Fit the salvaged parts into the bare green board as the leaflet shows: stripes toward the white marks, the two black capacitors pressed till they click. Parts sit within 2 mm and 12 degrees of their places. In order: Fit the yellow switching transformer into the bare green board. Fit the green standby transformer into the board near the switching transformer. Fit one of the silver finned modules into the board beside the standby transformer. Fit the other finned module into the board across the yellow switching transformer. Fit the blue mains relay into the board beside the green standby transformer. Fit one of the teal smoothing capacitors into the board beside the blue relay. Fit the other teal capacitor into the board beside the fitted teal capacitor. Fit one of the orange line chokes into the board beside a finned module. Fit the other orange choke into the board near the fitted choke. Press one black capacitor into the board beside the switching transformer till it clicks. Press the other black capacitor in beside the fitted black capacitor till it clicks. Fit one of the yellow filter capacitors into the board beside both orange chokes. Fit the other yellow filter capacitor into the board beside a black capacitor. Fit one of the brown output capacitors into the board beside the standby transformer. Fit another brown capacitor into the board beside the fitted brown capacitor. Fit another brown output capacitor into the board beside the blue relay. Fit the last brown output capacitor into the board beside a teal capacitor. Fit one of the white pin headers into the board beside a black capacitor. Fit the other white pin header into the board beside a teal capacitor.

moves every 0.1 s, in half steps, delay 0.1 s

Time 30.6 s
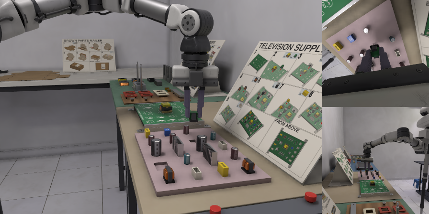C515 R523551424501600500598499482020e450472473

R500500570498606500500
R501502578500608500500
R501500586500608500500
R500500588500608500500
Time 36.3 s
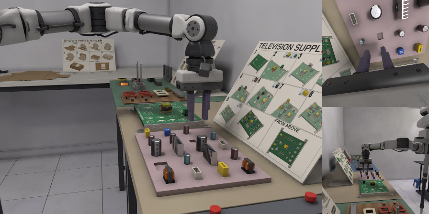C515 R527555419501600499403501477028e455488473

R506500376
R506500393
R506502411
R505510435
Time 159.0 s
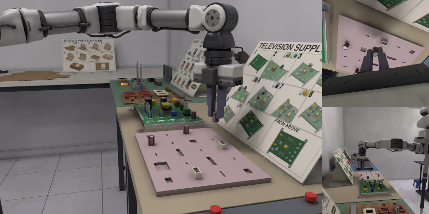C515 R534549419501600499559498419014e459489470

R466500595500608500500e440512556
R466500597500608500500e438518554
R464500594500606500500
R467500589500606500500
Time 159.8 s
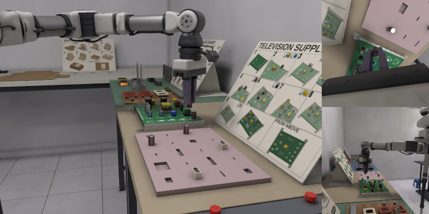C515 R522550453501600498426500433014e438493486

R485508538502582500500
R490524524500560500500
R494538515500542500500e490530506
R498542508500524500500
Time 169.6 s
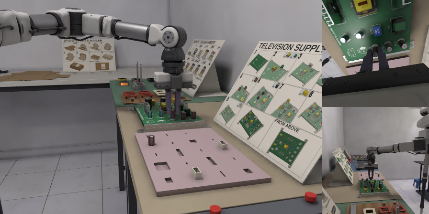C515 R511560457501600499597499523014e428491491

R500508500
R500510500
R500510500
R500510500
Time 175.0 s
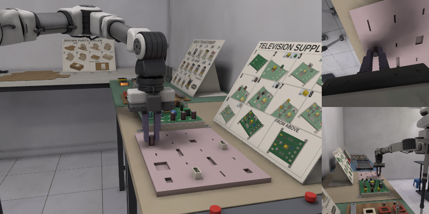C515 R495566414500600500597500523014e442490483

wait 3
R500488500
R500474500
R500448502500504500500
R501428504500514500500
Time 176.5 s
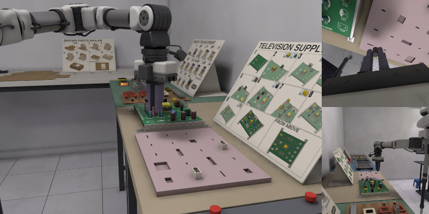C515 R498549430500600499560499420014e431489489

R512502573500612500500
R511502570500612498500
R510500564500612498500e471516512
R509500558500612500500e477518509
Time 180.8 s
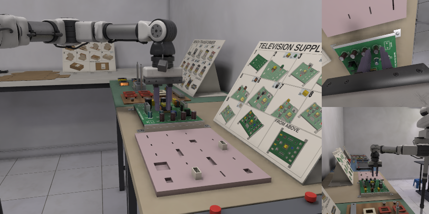C515 R503554451501600498403500477023e423497493

R522494396
R525500383
R525500372
R526502370e590502449
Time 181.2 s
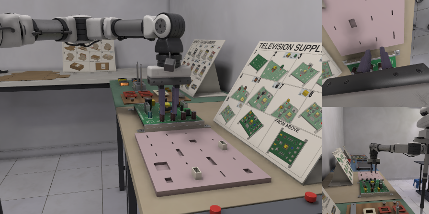C515 R508554428500600499403500477023e439496486

R526500368500500498500e589506442
R526500370
R526500370
R527502375
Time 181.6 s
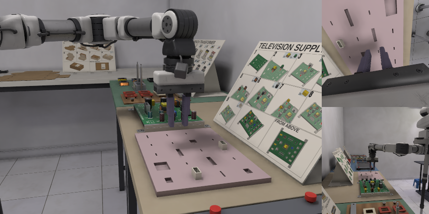C515 R513554402501600499403500477023e457497473

R525502383
R520500394500500500500
R517500409
R515504427
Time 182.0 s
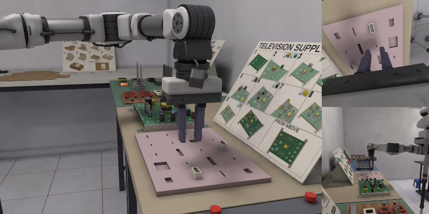C515 R518554380500600499403500477023e470496457

R511516451
R505530468
R502538484
R502538492
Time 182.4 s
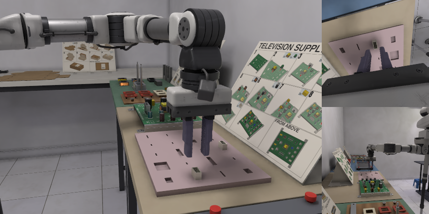C515 R519559373500600499403500477023e474498451

R500528498
R500518500
hold
hold
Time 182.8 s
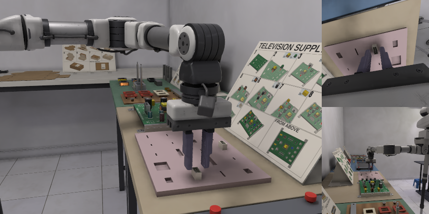C515 R519563372500600499403500477023e474500450

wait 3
R500504500
R500510500
R500516500
R500518500
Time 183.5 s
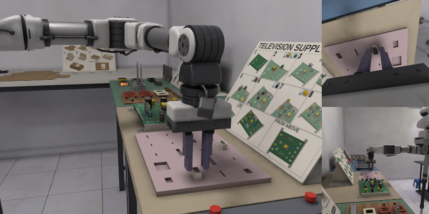C515 R519564373501600499403500477023e474501450

R500516502
R500510502
hold
R500502500
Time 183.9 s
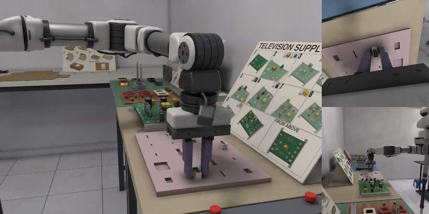C515 R519567373500600499403500477023e474502451

R500502500500502500477
hold
R502500500500500500500
hold
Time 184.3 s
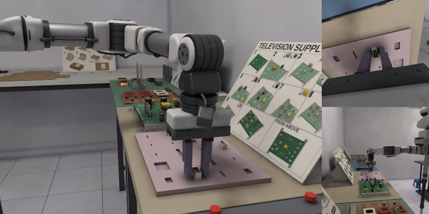C515 R519567373500600499402500478023e474502451

hold
hold
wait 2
R500488500
R500474500
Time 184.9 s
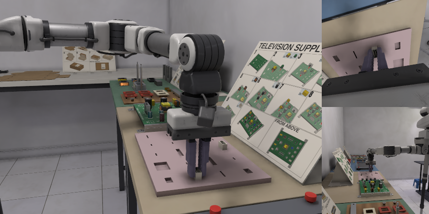C515 R519567373500600499403500478011e474502451

R500450500
R499434504500498500500
R496434518500490500500
R490450537500478502500e480482532
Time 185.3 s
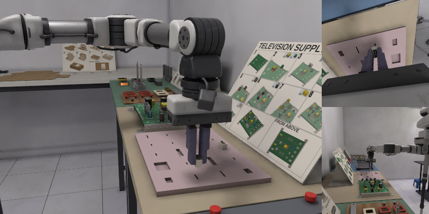C515 R519556373501600499403501477011e473496452

R483472564500462502500
R478488589500444500500
R470498612500430500500
R468500622500420500500
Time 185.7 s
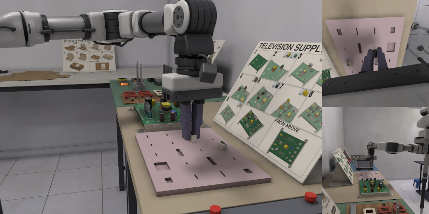C515 R515551387501600499414500449011e464495465

R467500628500414502500
R465500627502412502500
R465500627502412500500
R465500625500414500500e404498562
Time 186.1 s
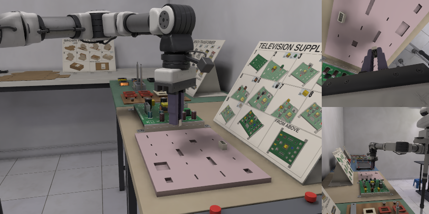C515 R508551413501600499457499409011e446493481

R467500628500414500500e401500555
R467498628500414502500e403500548
R467498628502412502500e405494540
R465500627500412500500e407496532
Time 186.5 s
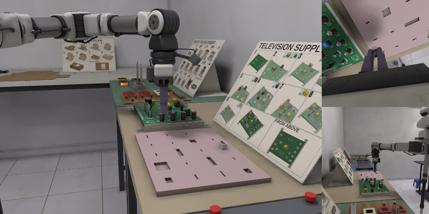C515 R501551441501600499524499403011e426493492

R465502627502414500500e412498525
R465500627500414500500
R465500625500414500500
R465500625500412500500
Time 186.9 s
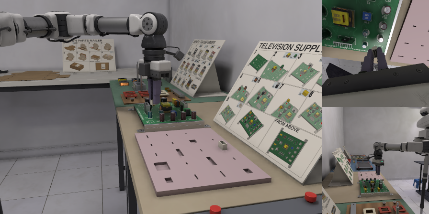C515 R494551463501600499570498428011e408493496

R468500624502414502500
R468502622502416502500
R469502610502422500500
R471502598502430500500
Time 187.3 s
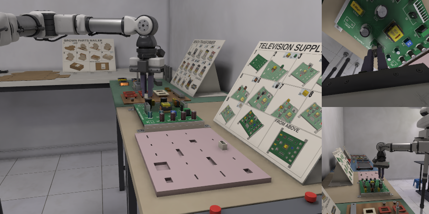C515 R488551488501600499598499480011e397492497

R478502577500444500500
R485508558500456500500
R489524539500472500500
R493538523502484500500
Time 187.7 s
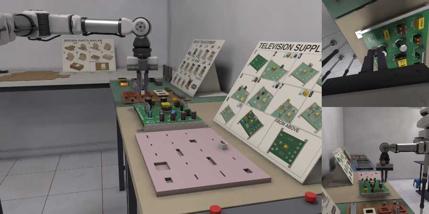C515 R484552503501600499598499518011e394492497

R498544510502492500500
R500540502
R500528500
R500516498
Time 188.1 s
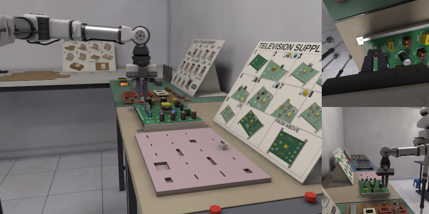C515 R483560505501600500597499523011e394496497

hold
hold
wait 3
R500504502
R498508502498500500500
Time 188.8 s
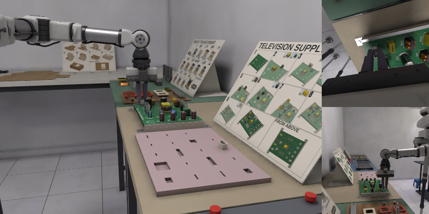C515 R483562505501600500597499523011e394496497

R498510500
R500510500
R500510500
R500510500
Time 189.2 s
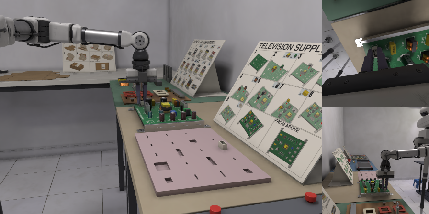C515 R483563505501600499597499523011e394497497

hold
hold
R500502500500500500510
R500502500500500500509
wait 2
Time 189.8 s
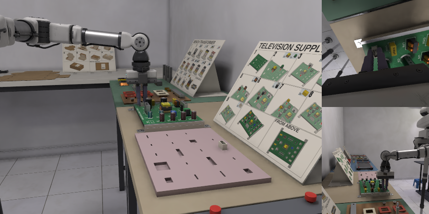C515 R483564505502600500597499523011e393498497

hold
hold
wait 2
R500488500
R500474498
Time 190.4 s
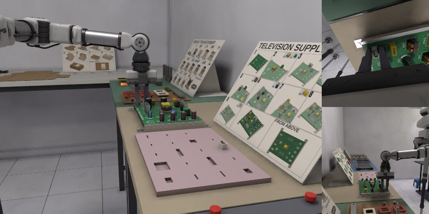C515 R483564505501600499597499523020e393497497

R503456495
R509446486500500500505
R523456464
R536474441e533494499
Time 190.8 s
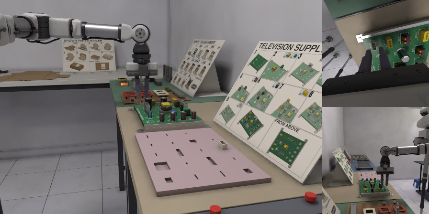C515 R486554500502600499597499523025e395493497

R550490415
R562498397
R567500386
R568500382
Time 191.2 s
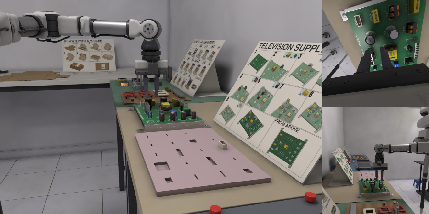C515 R498554479501600499597499523025e407492496

R568500384
R568500384
R568500384
R568500382
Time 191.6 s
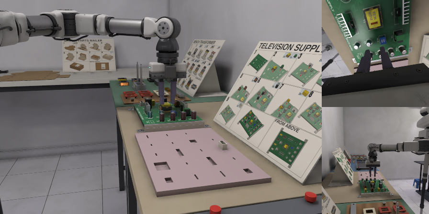C515 R510554459501600499597499523025e426492491

R568502384
R568502384
R568500384
R567500386e595506434
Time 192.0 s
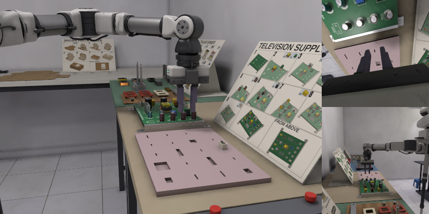C515 R524554436501600499597500523025e446491481

R563500393e585510433
R558502400500500500500
R548500415
R538504431
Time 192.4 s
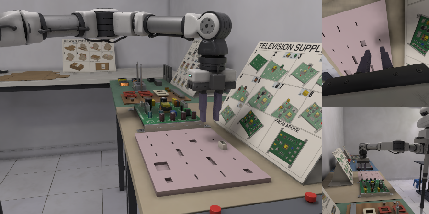C515 R536554414500600499597500523025e462493467

R527514453
R519528470
R510538484
R504540493
